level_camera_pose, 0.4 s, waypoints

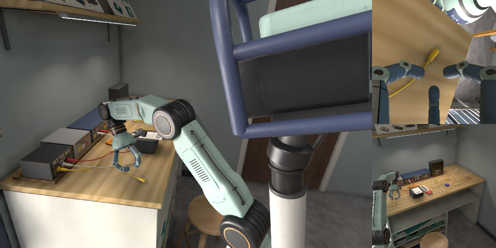R -171 518 742, 43 83 -36, -22 -29 -93, 33, tips 0 -24 132, 21 12 133, -21 12 133. Base. Camera 569, 3 39 92, 100 -7 0
R457630435543583464478471407033t500500500i500500500m500500500 B500500500

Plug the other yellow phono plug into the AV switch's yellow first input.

R461633436550583475498472404033t500500501
